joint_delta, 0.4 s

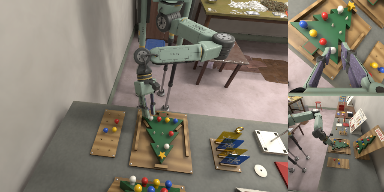R joints -35 92 90 121 122 94 -118, 736 -143 842, 54 14 -83, 50 -85 19, 28. Torso joints 621. Camera 1128 -213 1392, -66 7 -74, 6 100 4

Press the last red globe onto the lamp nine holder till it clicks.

R579509482464487455591500
